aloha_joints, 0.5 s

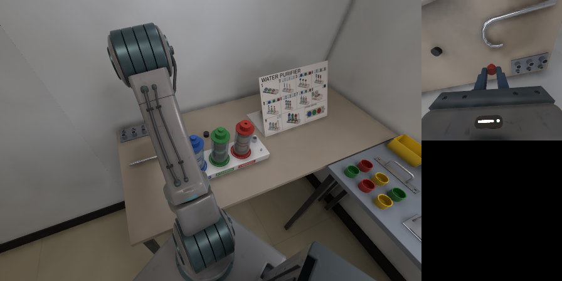R joints 25 35 -6 100 2 33 7, 550 -288 1000, 16 -13 -98, 63 78 0, 20. Torso joints 601. Base. Head -52 49. Camera -29 88 1609, 40 -52 -75, -79 -61 0
[0.440, 0.614, -0.104, 1.747, 0.043, 0.579, 0.128, 0.18, 0.601, 0.000, 0.000, 0.000, -0.910, 0.855]

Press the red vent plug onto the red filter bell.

[0.702, 0.414, -0.052, 1.945, 0.076, 0.582, -0.185, 0.00, 0.601, 0.000, 0.000, 0.000, -0.908, 0.855]
